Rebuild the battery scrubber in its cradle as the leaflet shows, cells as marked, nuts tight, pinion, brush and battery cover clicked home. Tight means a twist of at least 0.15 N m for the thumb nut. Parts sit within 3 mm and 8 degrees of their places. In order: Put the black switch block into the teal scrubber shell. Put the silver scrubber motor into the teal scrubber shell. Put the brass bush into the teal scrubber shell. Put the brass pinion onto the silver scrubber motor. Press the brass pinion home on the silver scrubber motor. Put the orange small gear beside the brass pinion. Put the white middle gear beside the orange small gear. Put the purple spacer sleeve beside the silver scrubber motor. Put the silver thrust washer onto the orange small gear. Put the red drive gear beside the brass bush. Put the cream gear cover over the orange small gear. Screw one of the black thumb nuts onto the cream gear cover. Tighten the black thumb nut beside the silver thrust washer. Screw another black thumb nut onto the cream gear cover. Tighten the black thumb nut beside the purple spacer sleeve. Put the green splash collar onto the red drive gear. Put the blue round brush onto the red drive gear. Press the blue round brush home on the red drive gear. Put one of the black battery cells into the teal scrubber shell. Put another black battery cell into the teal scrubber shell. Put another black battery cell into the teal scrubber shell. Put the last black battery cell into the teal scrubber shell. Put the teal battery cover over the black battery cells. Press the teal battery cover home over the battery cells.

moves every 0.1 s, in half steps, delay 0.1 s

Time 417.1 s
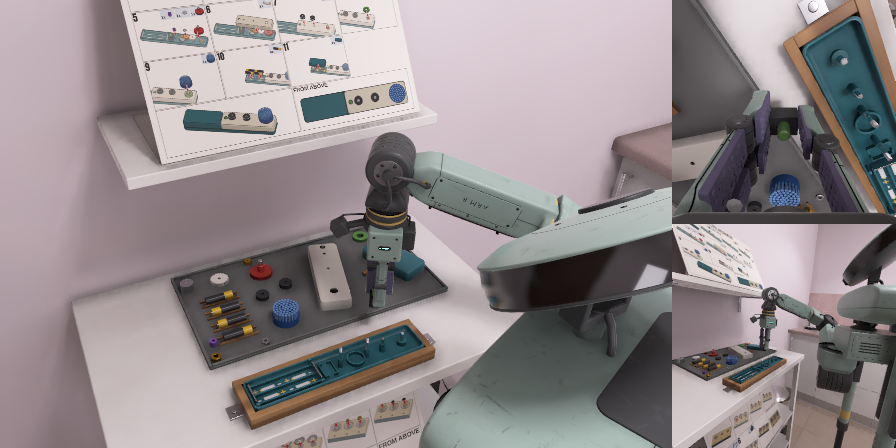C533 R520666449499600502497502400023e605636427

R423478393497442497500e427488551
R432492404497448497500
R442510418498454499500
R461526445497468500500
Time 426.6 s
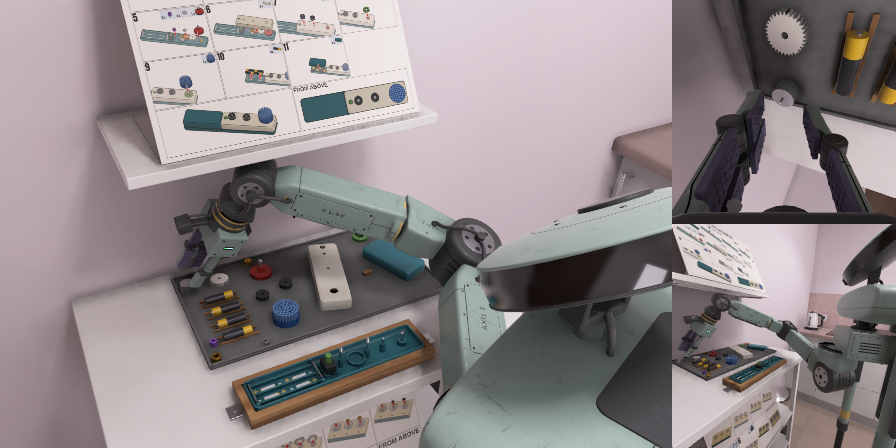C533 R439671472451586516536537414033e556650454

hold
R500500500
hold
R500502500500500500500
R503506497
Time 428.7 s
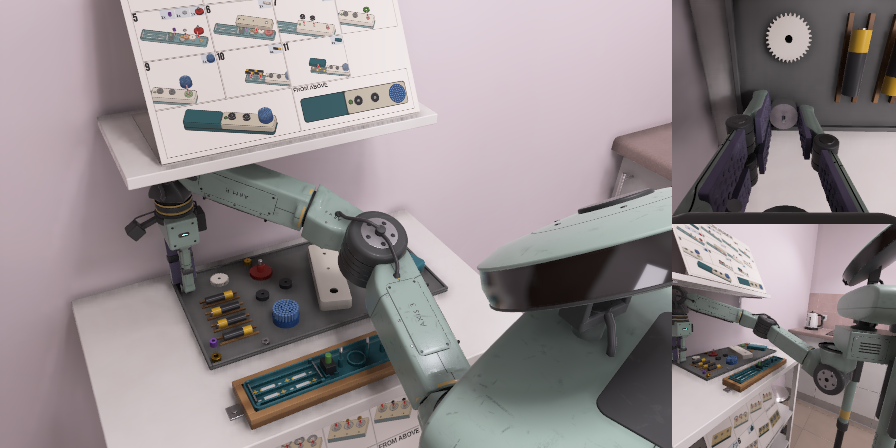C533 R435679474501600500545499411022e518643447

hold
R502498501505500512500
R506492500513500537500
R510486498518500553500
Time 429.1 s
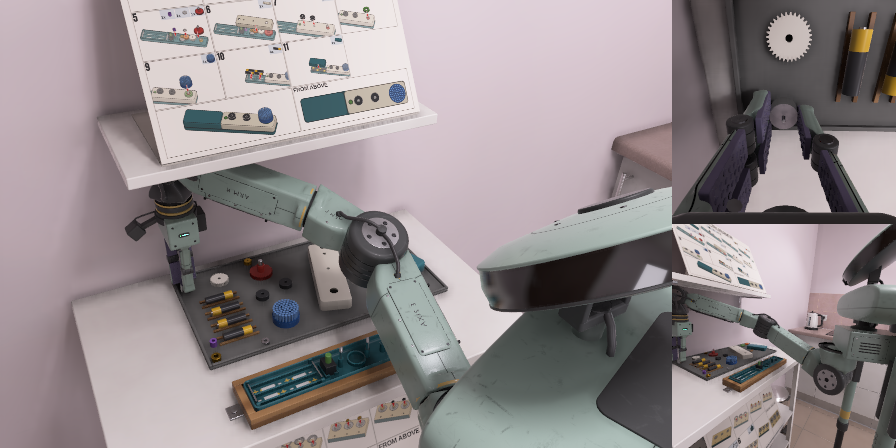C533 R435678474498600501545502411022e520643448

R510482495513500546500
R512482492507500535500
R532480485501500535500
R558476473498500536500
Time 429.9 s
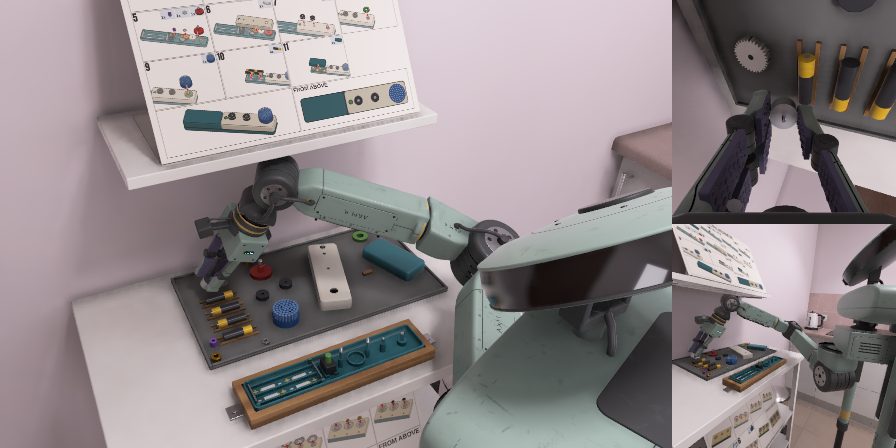C533 R452672465449585513535534413022e568650453

R603492433494500471500
R605484434490498457500
R605480434485498453500
R607478434486500456500
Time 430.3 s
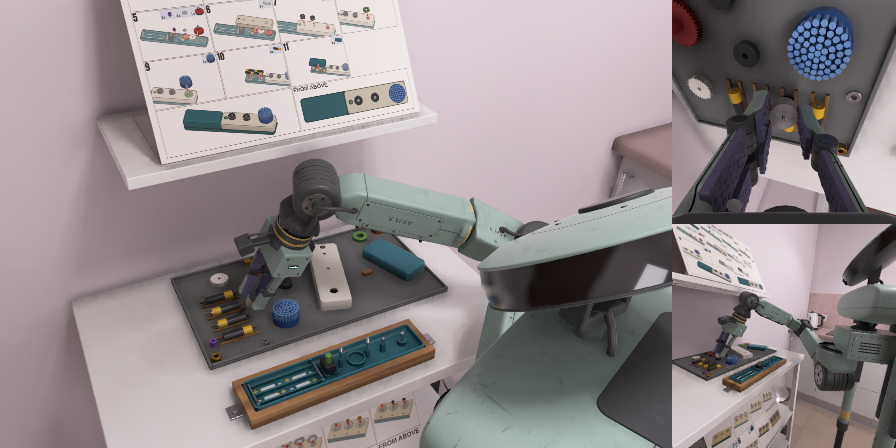C533 R473670451463592512540527412022e581645446

R606478436486500461500
R603480436488500468500
R596484438491500474500
R588488444493498478500
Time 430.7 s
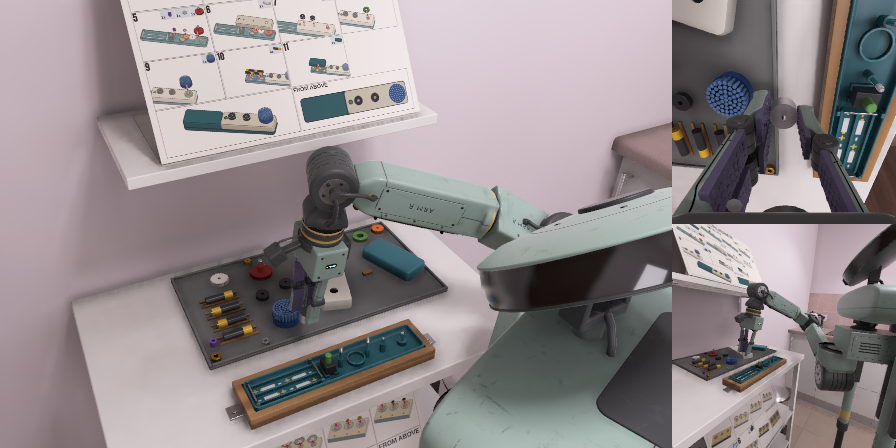C533 R495665438488599504544509411022e587637440

R577496451494498482500
R558508463495500488500
R530524481
R510532495
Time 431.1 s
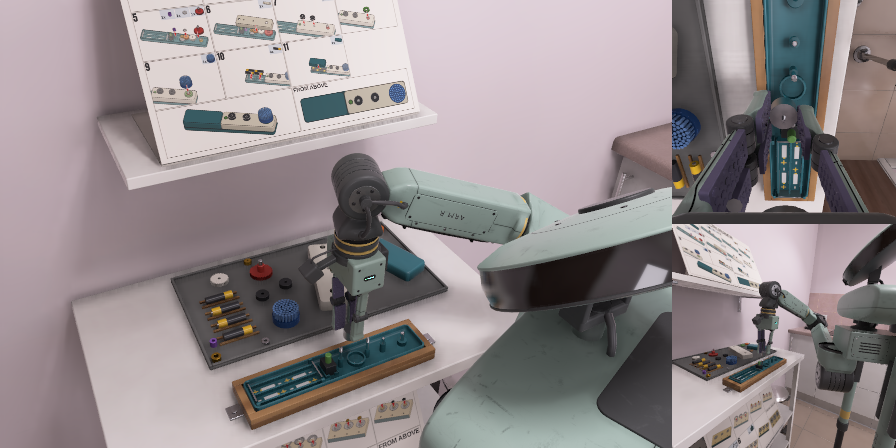C533 R511665428499600501545501411022e595637435

R502530501
R500522500
hold
hold
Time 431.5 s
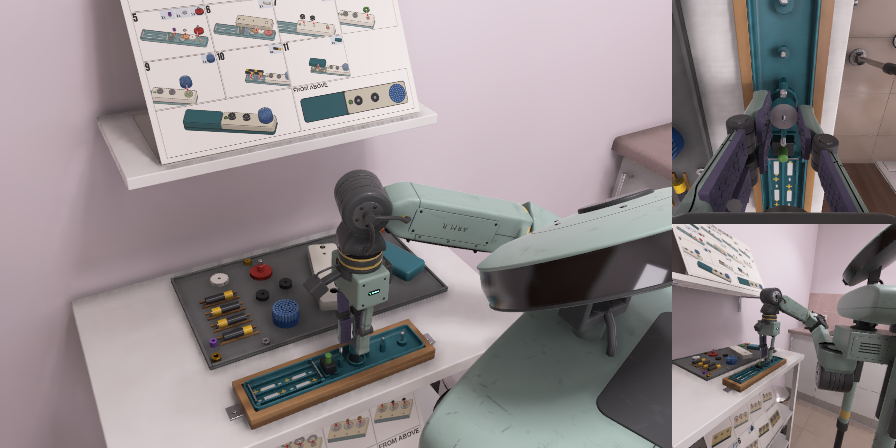C533 R512671427500600500545500411022e597640435

R500500500
hold
R500504500
R500510500
R502514501
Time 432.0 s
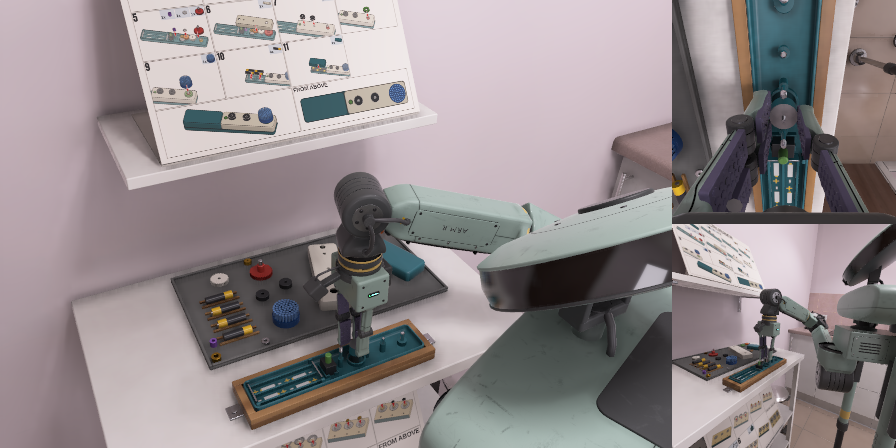C533 R512671427500600500545500411022e597640436

R502514501
R500510500
R500508500
R500508500
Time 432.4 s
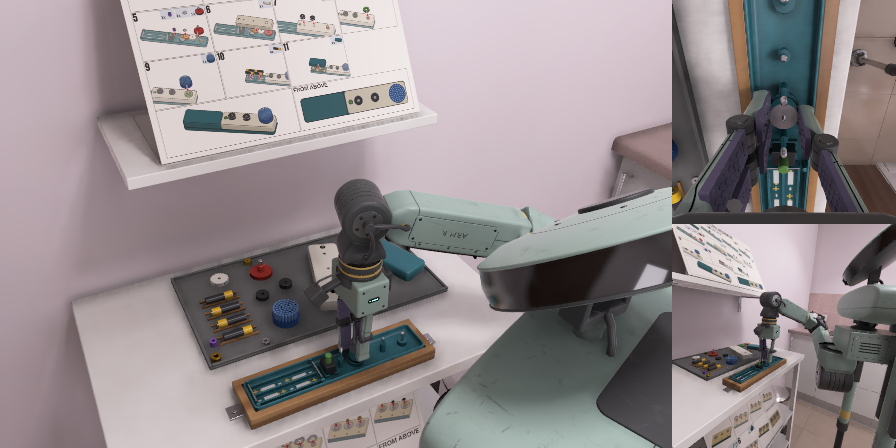C533 R512674428500600500545500411022e597641436

R500508500
R500506500
R500504500
R500504500
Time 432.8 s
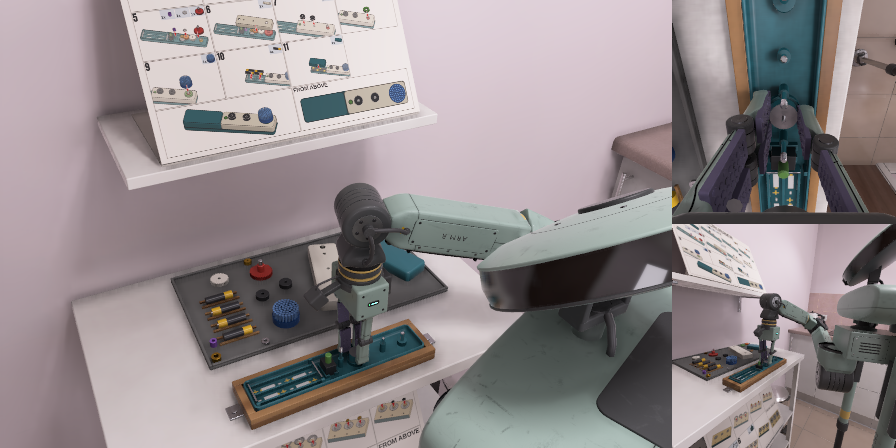C533 R512676428500600500545500411022e597642436

hold
hold
R500502500500500500510
R500502500502500501506
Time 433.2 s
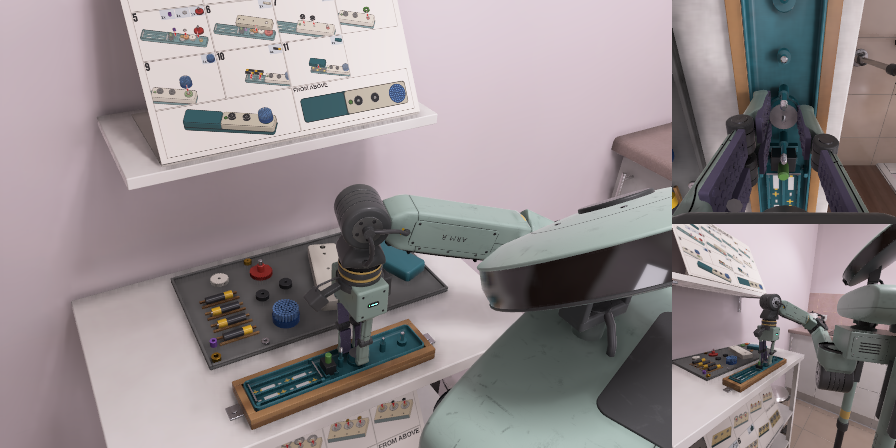C533 R512676428500600500545500411022e598642436

hold
hold
R500494500
R500484500
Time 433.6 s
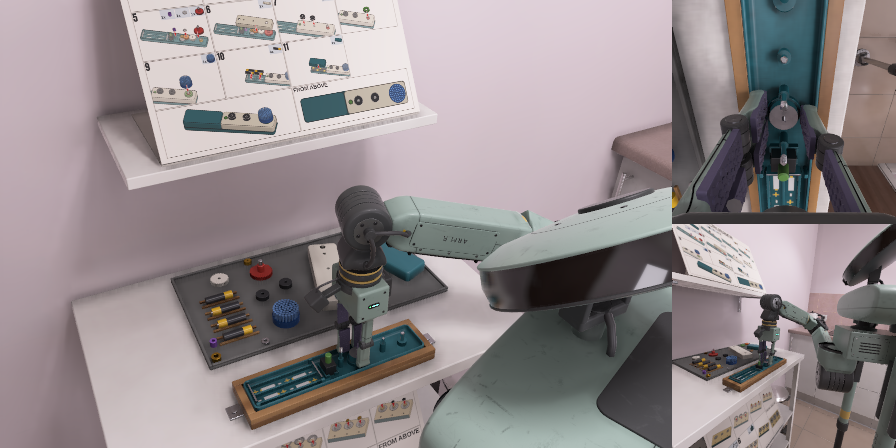C533 R512676428500600500545500411028e598643436

R500472500
R500454500
R487448499
R456462502500502500500
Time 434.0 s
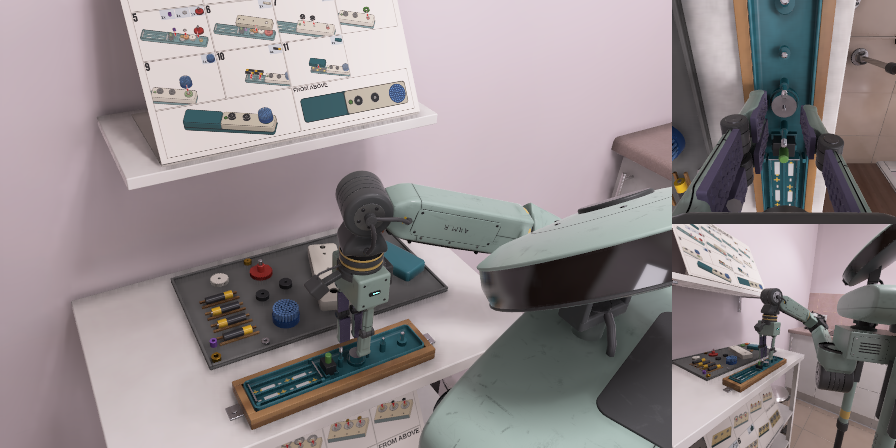C533 R512669428500600500545500411028e597640435

R422486504
R397504506502504501500
R380514507503506503500
R372522508503506505500e384494542
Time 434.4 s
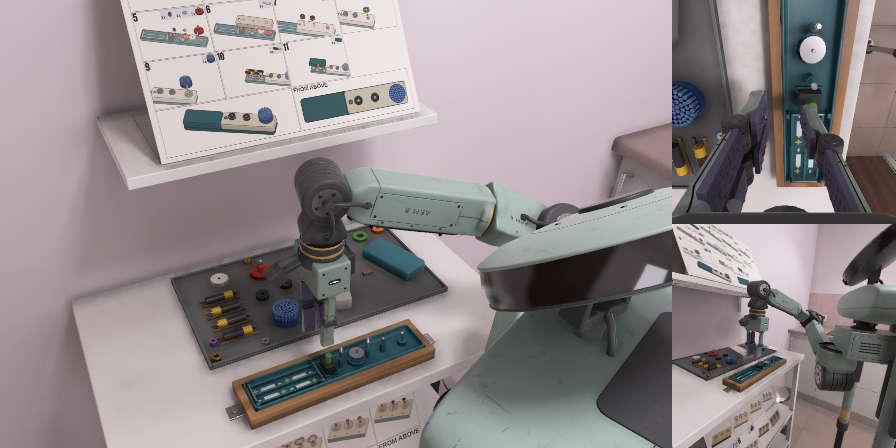C533 R495666428500600501543501410028e584632439

R366528508503506505500e378508543
R369532508503506505500e377526541
R381528506503504505500e389528531
R398526504503504505500e408520518
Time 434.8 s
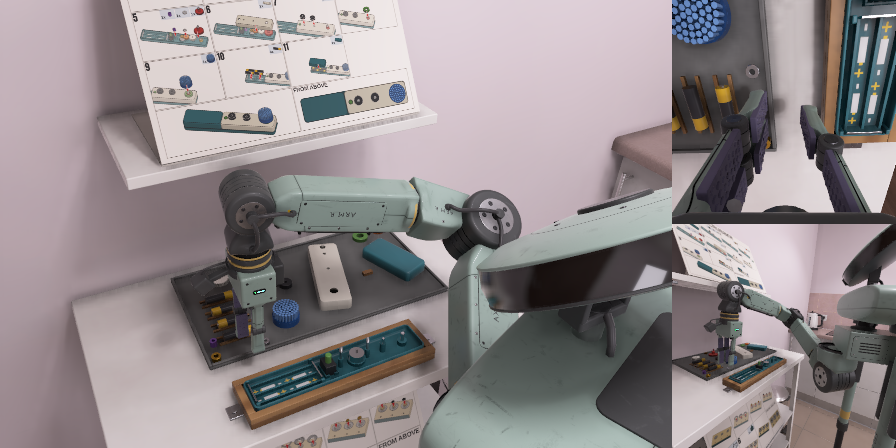C533 R469672430498600502539503408028e559632447

R422522504502504504500
R461512503
R487504502
hold
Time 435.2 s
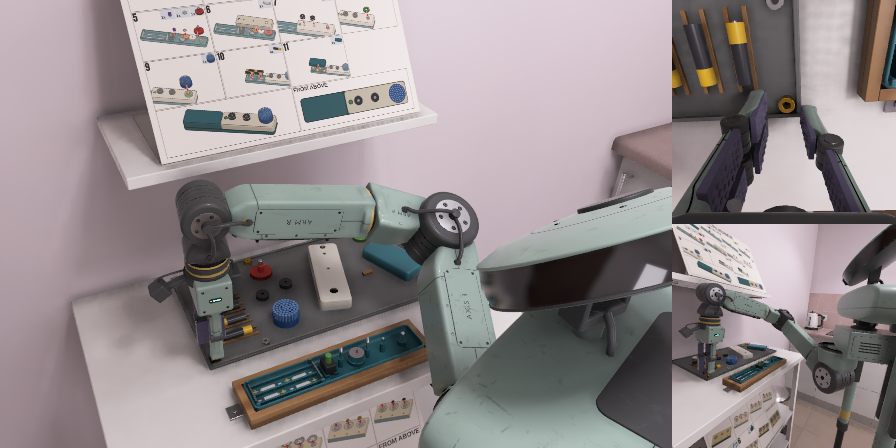C533 R455675430496600503537504407028e543635449

hold
R500502500502500501497
hold
R501502498
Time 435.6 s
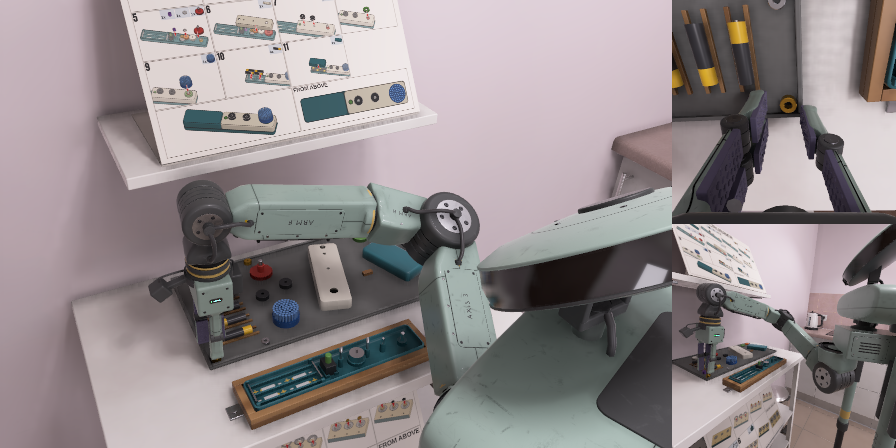C533 R455675430495600504537505407027e544635449

R503510497
R503518497497500497500
R501524498495500493500
R498522499494500489500
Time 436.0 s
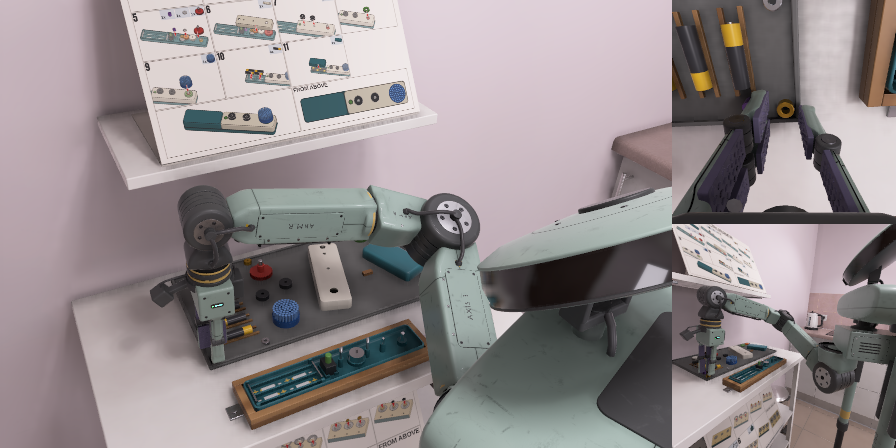C533 R456678430496600503537504407025e544635449

hold
hold
hold
R500502500500500500484
hold
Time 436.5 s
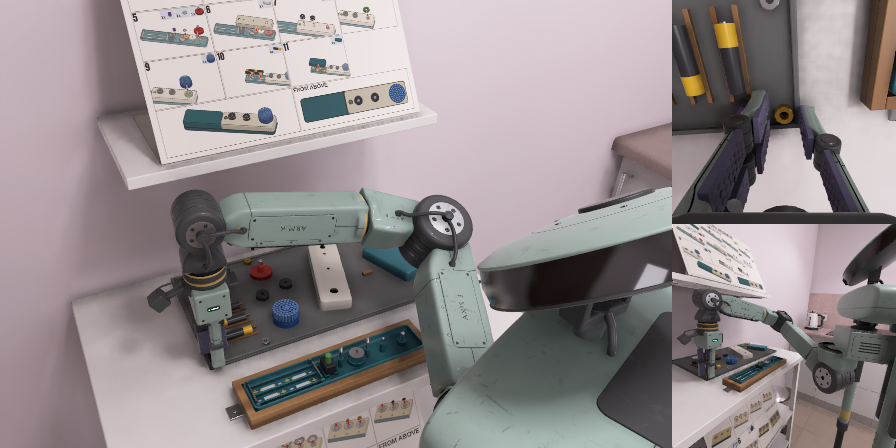C533 R456680430501600500537500407025e542637450

hold
hold
R500500500
hold
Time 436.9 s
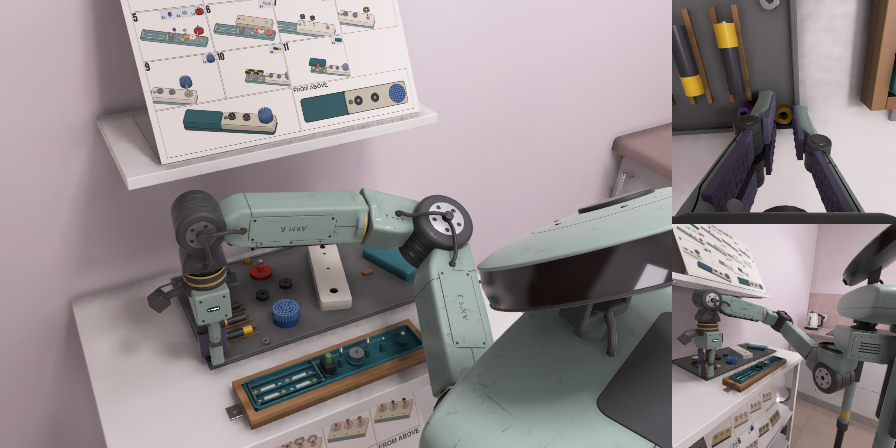C533 R456680430500600500537500407013e542637450

R500500500500500500496
R500500500500500500504
R500496500500500503500
R501486498503500508500
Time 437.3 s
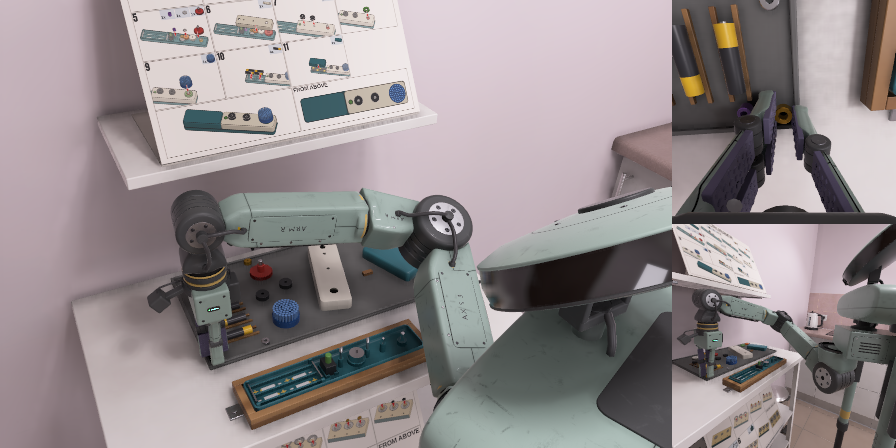C533 R456680430500600500537500407013e542637450

R501478498506500511500
R503478500
R511482502
R536482505498498499500
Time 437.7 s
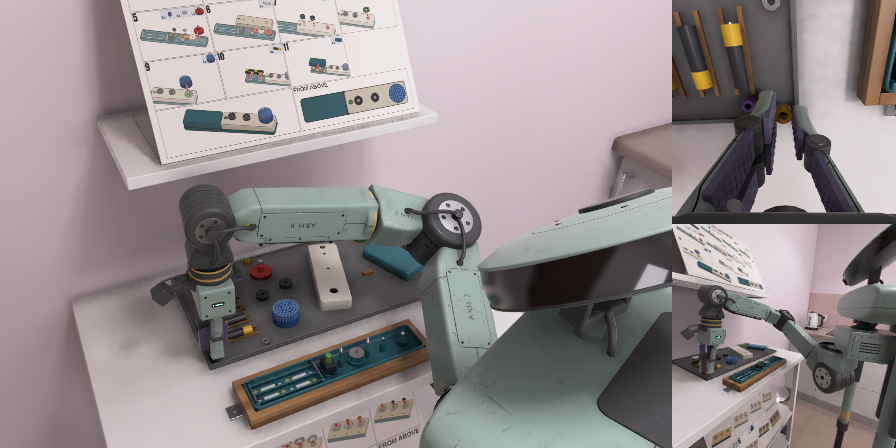C533 R456676430495600503537505407013e545635449

R566480507
R588480508497496497500
R603482510
R614480512497496495500
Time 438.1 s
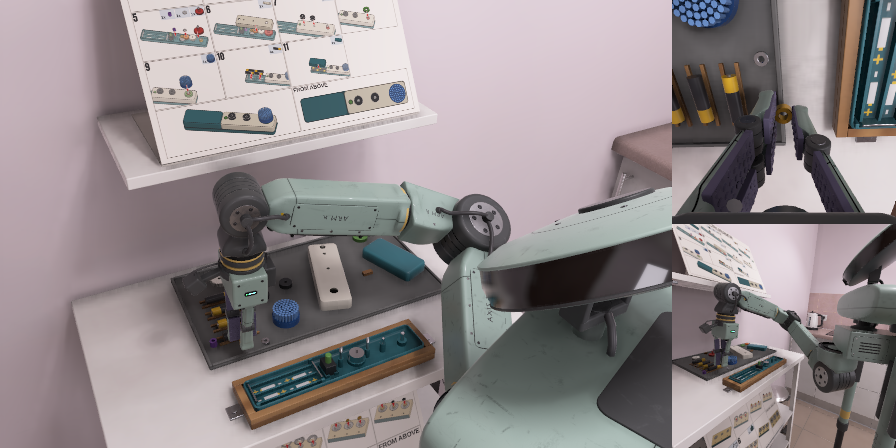C533 R470672431495600502539504408013e555635449

R623480511498496496500
R628482511497496495500
R630484512497496495500e619508455
R627484512497496495500e619494436
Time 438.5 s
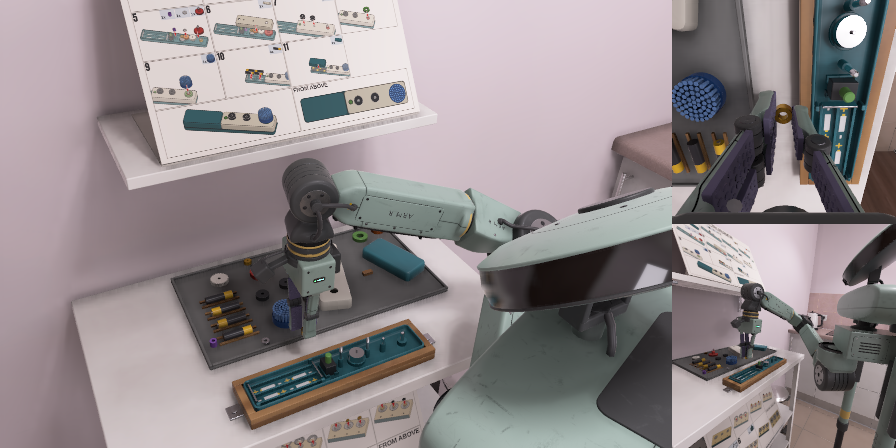C533 R496668434497600501542502409013e577640446

R621486510498496496500e615488422
R616490510498496496500e607488413
R607496511498496496500e594490413
R591500508e576492418
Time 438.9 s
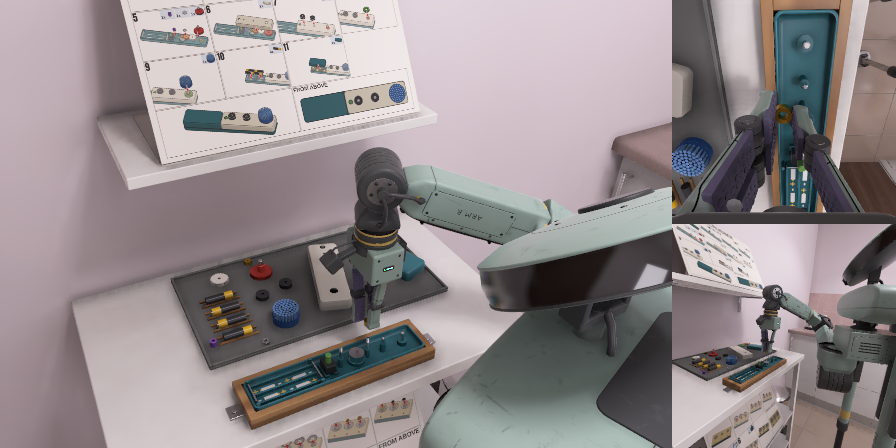C533 R520666436499600500544501410013e602639431

R567506505500498497500e553502442
R534514503e526508473
R510518501
hold
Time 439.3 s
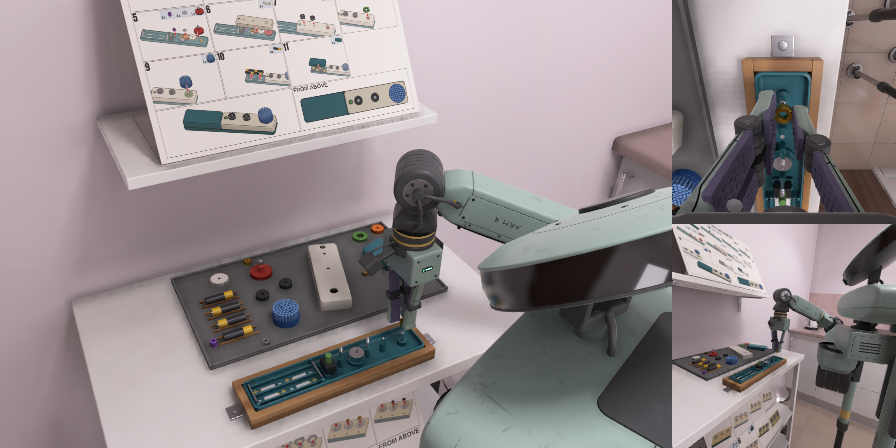C533 R531668437500600500545500411013e614639419

hold
hold
R500508500
R500516500
R500518500
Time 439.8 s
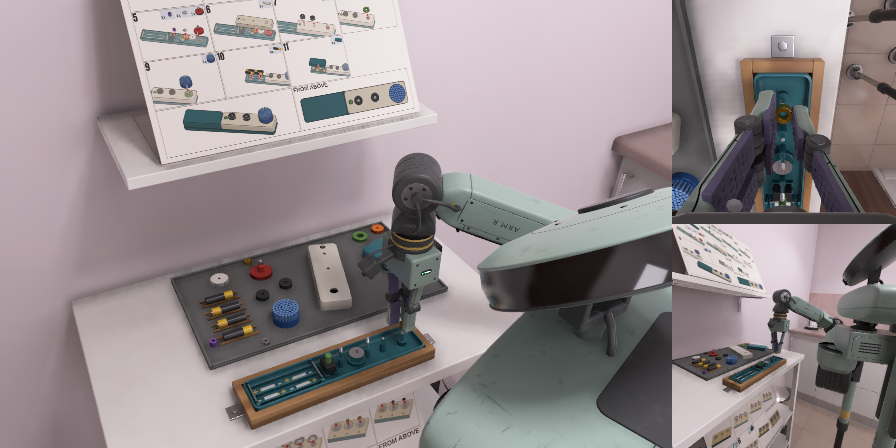C533 R531669437500600500545500411013e614640419

R499516502
R499520502502500501500
R500524500
R501520498
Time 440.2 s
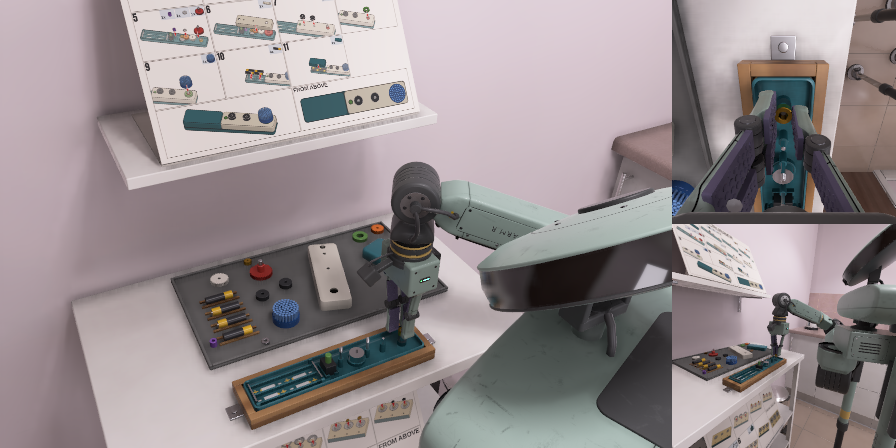C533 R531673437500600500545500411013e614642419

R500510500
hold
hold
hold
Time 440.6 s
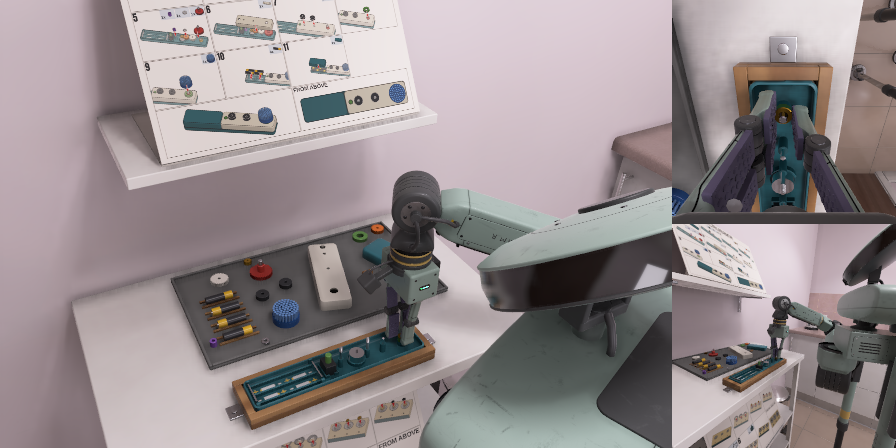C533 R531676437500600500545500411013e615643420

R500502500500500500540
R500502500500500500540
R500500500500500500540
R500498500500500500540
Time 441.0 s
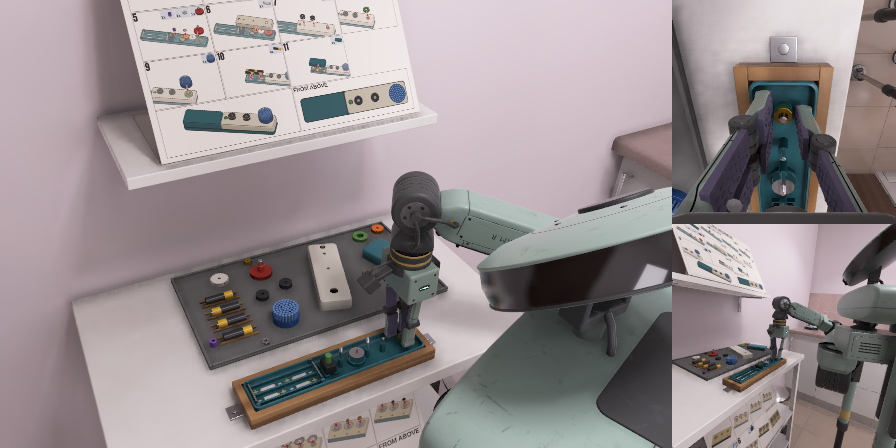C533 R531676437500600500545500411023e615643420

R500500500500500500540
R500500500500500500540
R500500500500500500540
R500500500500500500540
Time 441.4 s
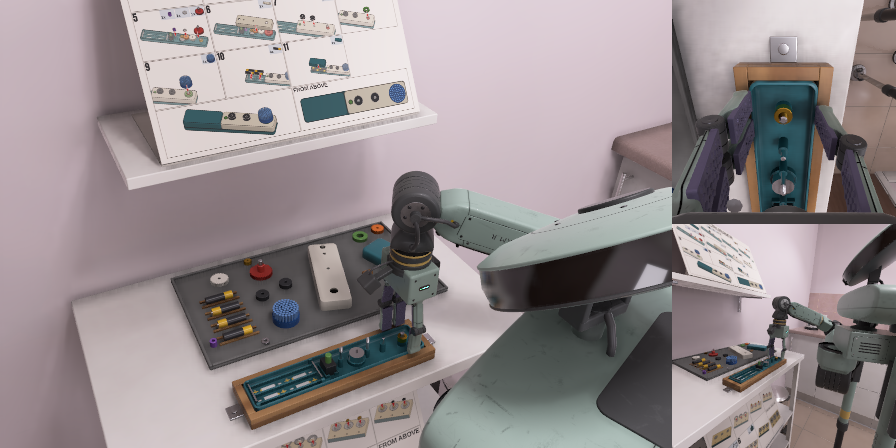C533 R531676437500600500545500411058e615643420

R500500500500500500540
R500500500500500500540
R500500500500500500535
hold
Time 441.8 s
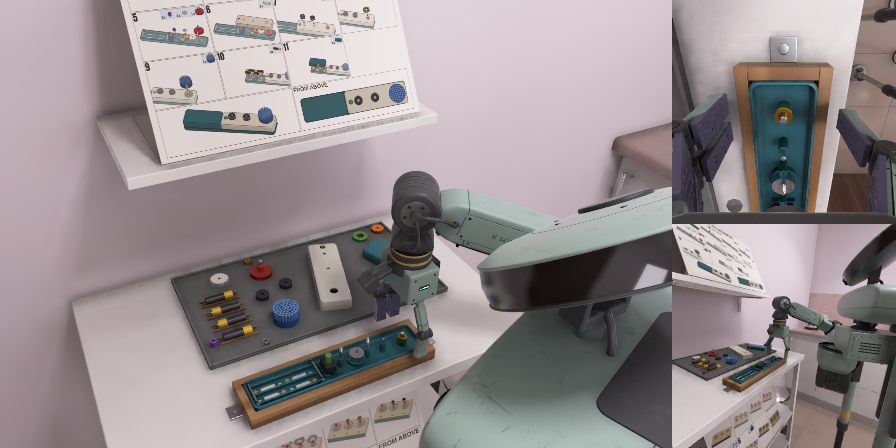C533 R531676437500600500545500411093e615643420

hold
hold
hold
hold
R500494500
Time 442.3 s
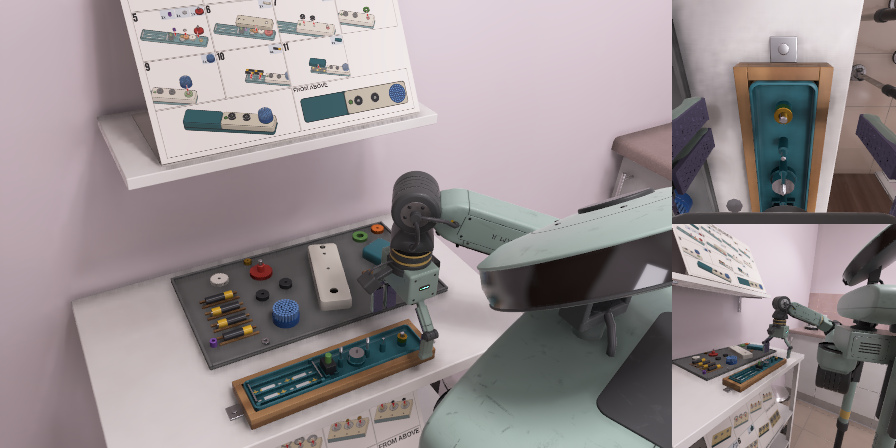C533 R531676437500600500545500411115e615643420

R500484500
R486478509499488504500e492484501
R464478527498468511500e484486512
R441480544500450521500e473512540
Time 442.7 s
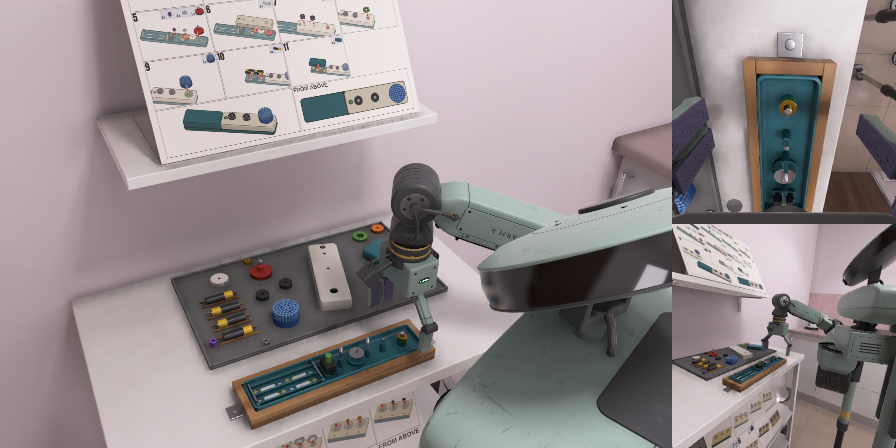C533 R529672438498600500551501414115e614642420

R423482555504438530500e468542562
R409484562511428536500e466540558
R403486566521424540500e463546555
R398488568534420540500e460562558
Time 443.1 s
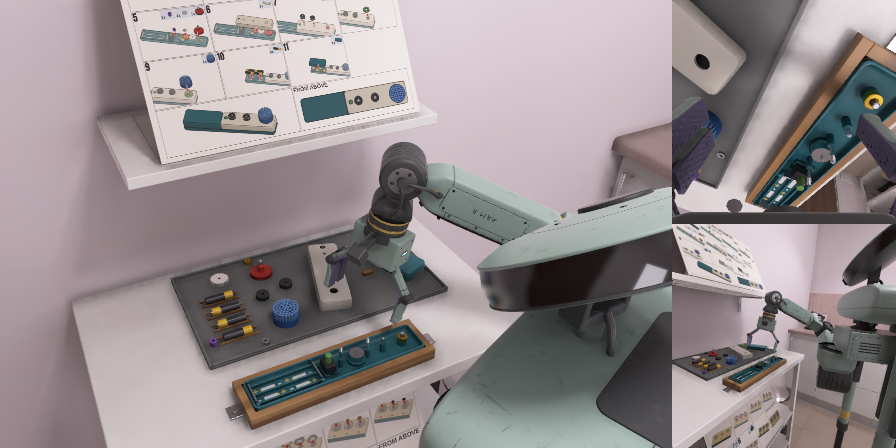C533 R513669450477597498582518445115e607646430

R393492569548418539500e456576560
R393496566559418533500e450572555
R391502564568418525500e445560548
R390510566566426512500
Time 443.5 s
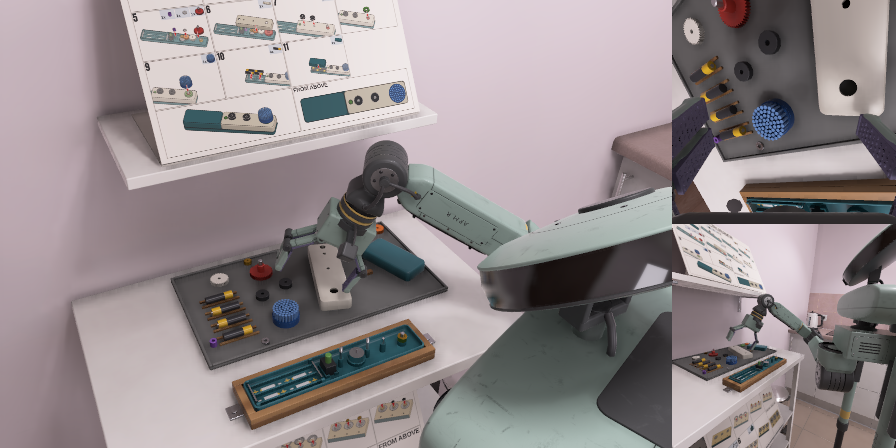C533 R491667464452587508588547510115e598659442

R390518566552440498500
R392524563536452483500
R397528561526460470500
R409526553519466466500
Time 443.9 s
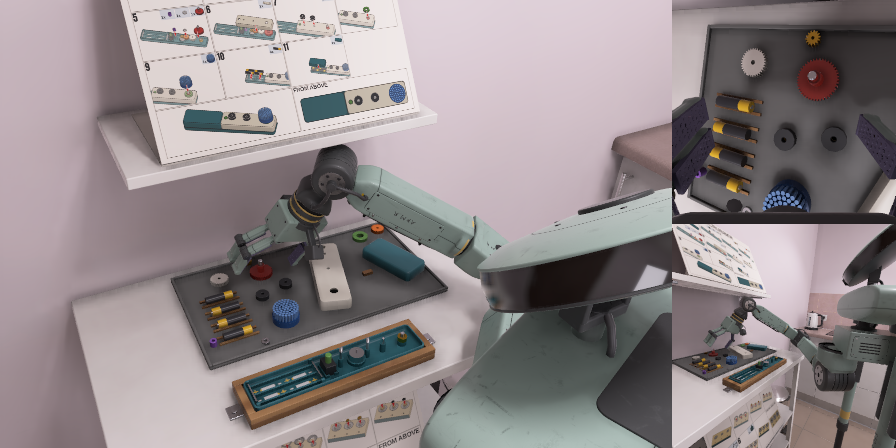C533 R469671477451586514574533558115e580662451

R422522547513470466500
R447516534508478472500
R477506514
hold
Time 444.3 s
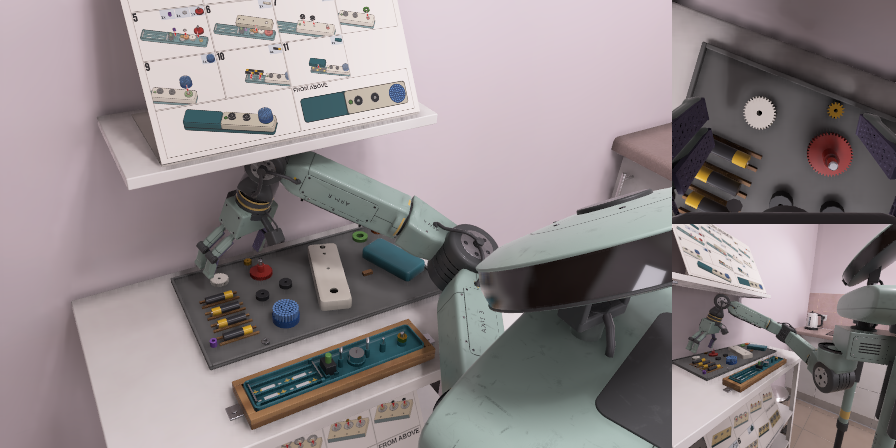C533 R455676485467594513566513574115e556654455

hold
hold
hold
R499500502500500497500
R499504502498500490500
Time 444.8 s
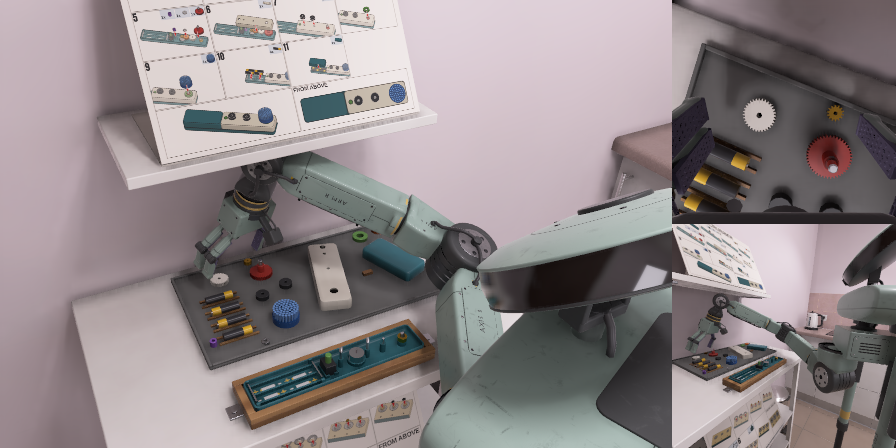C533 R455675485467594514566512574115e555653455

R496512502491500479500
R492524503482500460500
R489534504476500445500
R492532501484500460500
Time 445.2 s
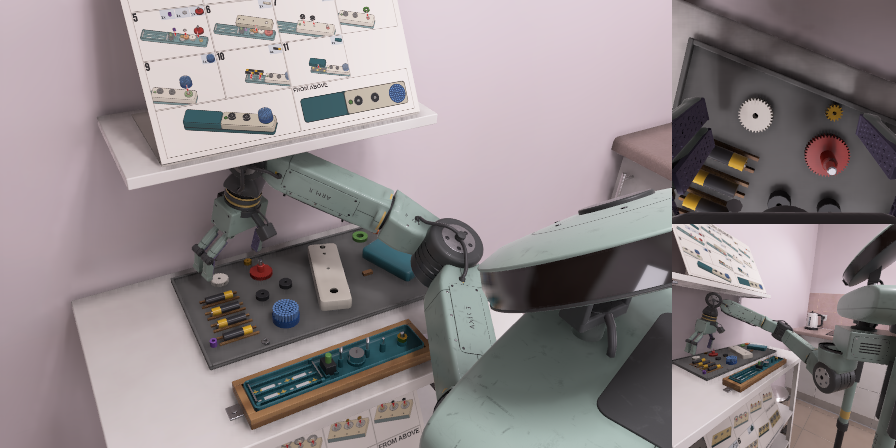C533 R454678486482598507568507573115e545650455

R497526497
R500514494500500497500
R491508489
R483502486
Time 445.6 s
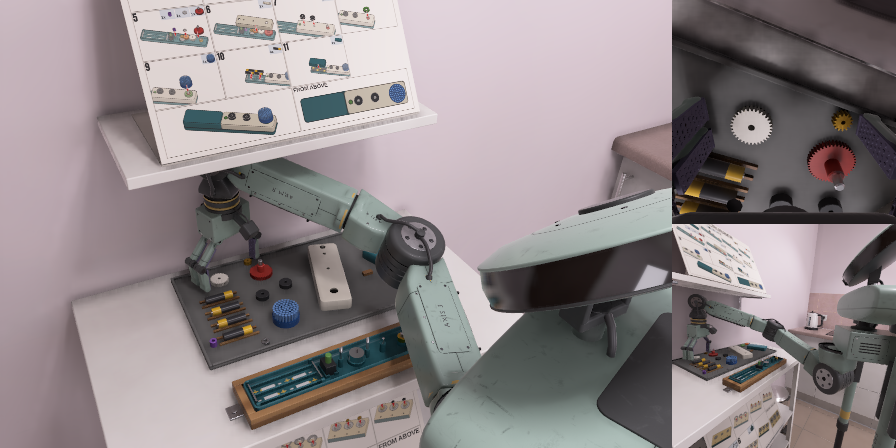C533 R453683485500600500568500573115e533649453

R483500483
R482502481
R482502481
R483502483
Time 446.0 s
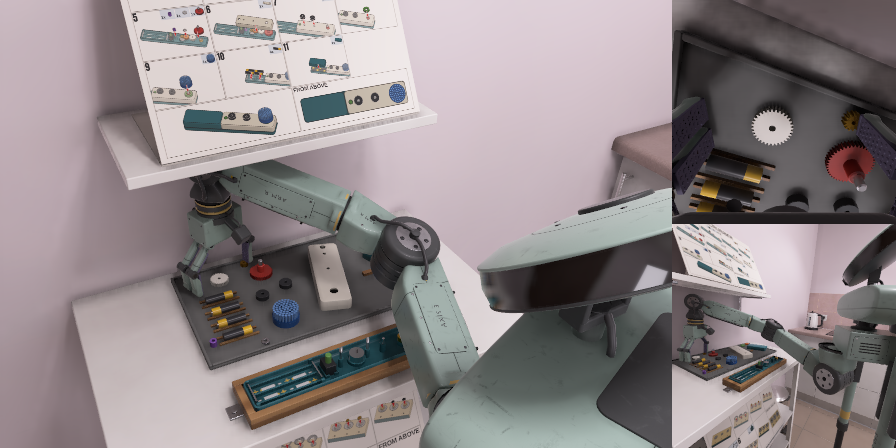C533 R450683482500600501568499573116e531649453

R488500487
R494500495
R502496501
R503488503
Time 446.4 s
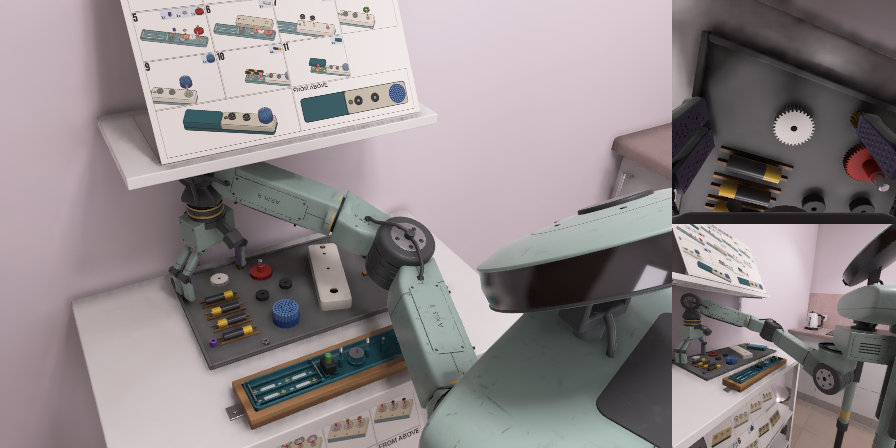C533 R447683479500600501568499573115e529649452

R503480503502502504500
R503474500510500528500
R507470498518500553500
R513468498517500554500
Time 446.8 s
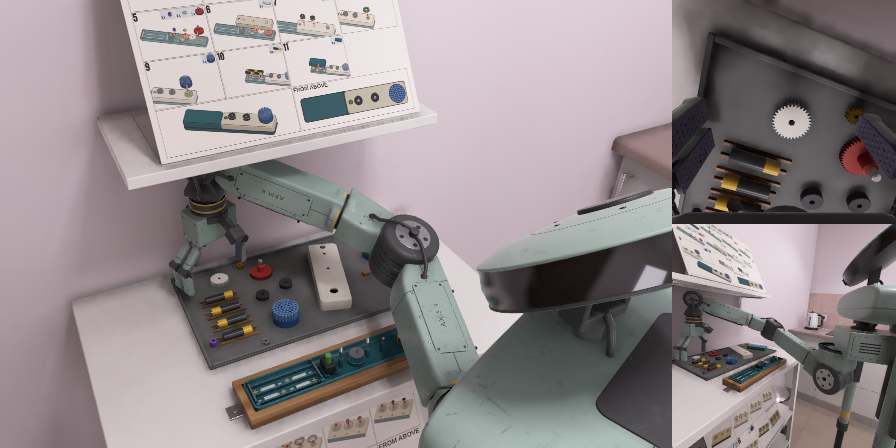C533 R447680479493600503568502573115e534648453

R510470498511504542500
R504482501499526528500
R505490507486550522500
R508498509474568517500
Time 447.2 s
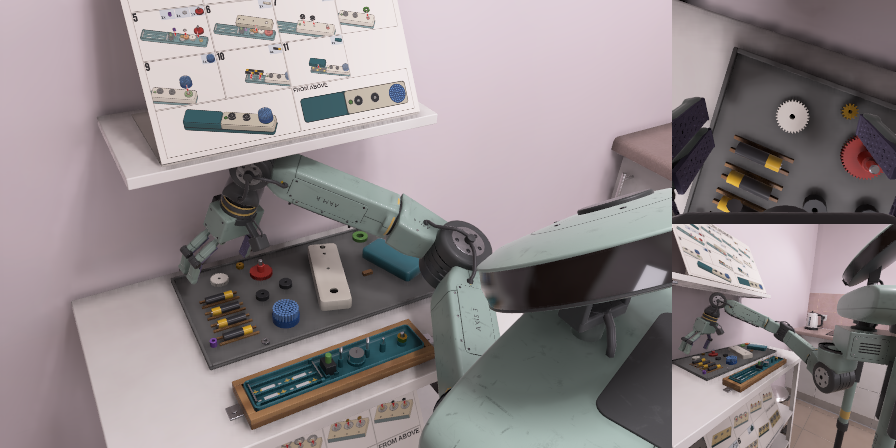C533 R449674479464592513571518569115e553652455

R511500512468580515500
R512502513464590514500
R515504513463592513500
R517506514461594511500e507494498
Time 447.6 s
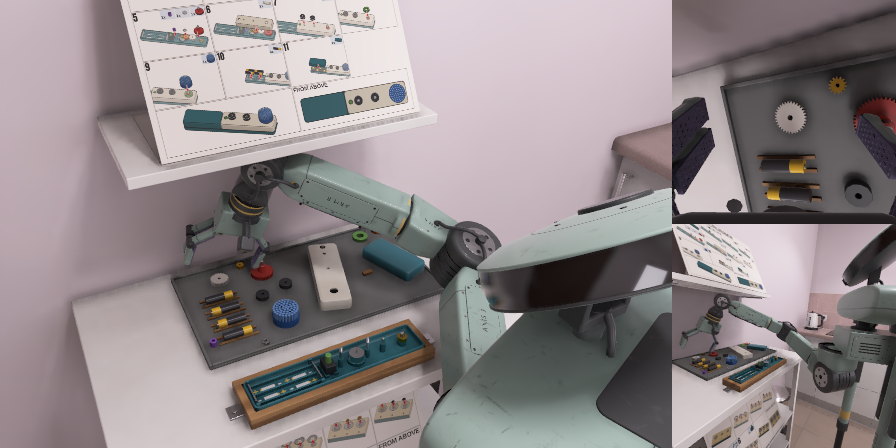C533 R451674482461591515592536516115e557652455

R518504516462596510500e504494498
R517504514465592510500
R517504514468588509500
R517504520471580506500
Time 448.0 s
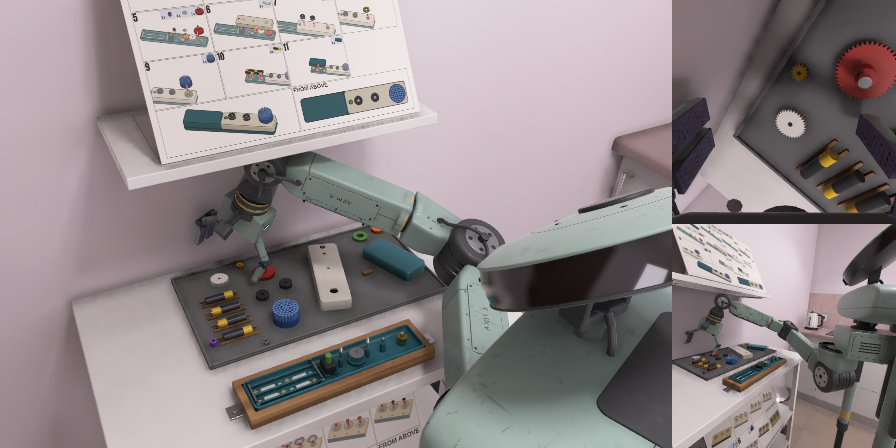C533 R454675484465592515576538447115e558650454

R511504520475566505500
R505504512485540503500
hold
R503504508
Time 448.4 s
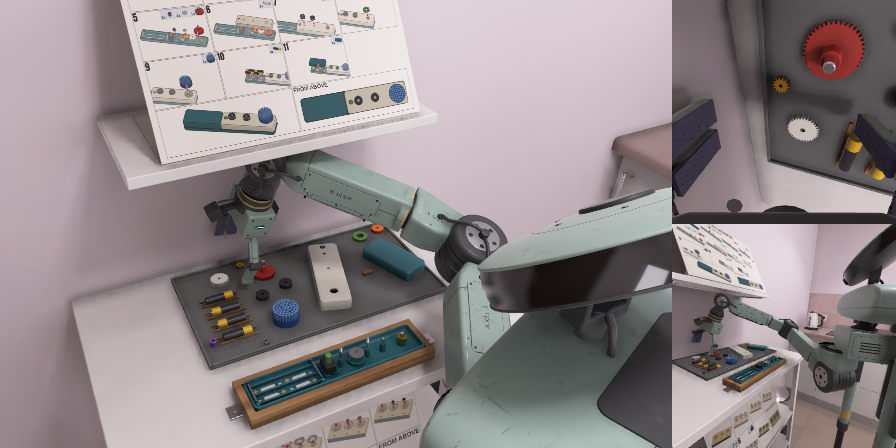C533 R456675486468593515542529414114e558648454

hold
R502502507498502499460
R502502507497502500460
R502504507497500500460
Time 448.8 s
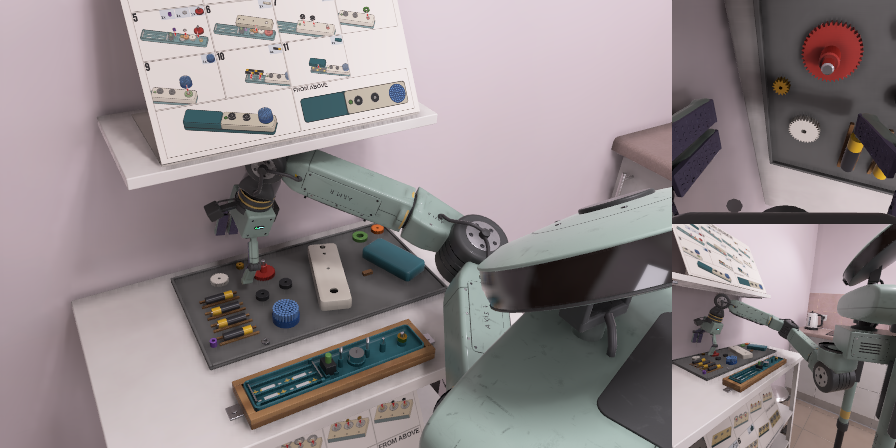C533 R457675487468593516541529413113e558648454

R500504503498500499460
R498502499500500500460
R498498499500500500460
R502500501500500500460
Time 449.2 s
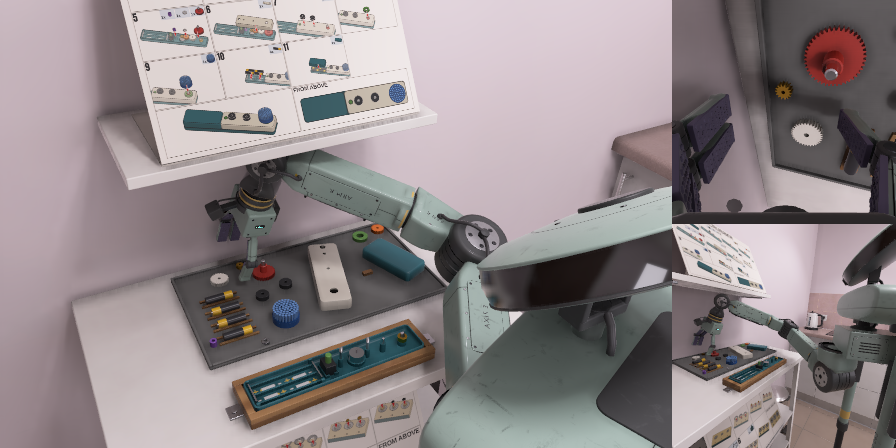C533 R457676487468594515541528413086e558648454

R500500500500500500460
R500500500500500500460
R500500500500500500464
hold
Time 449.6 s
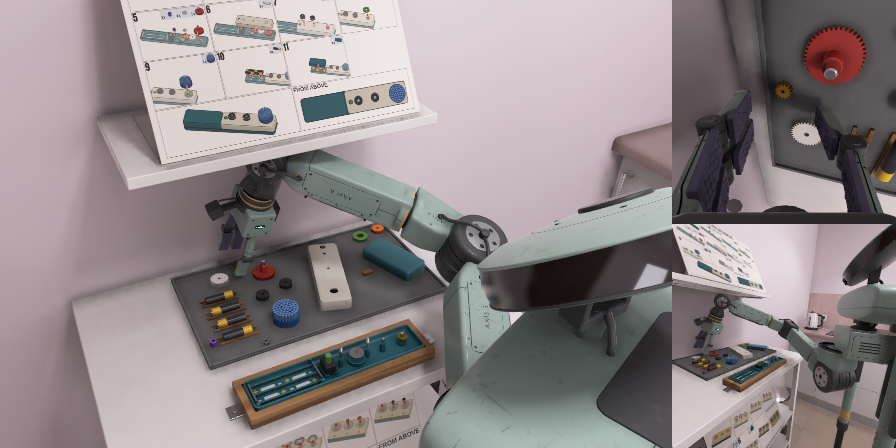C533 R457675487468594515540528413049e558648454

hold
hold
hold
R502498501500500503500
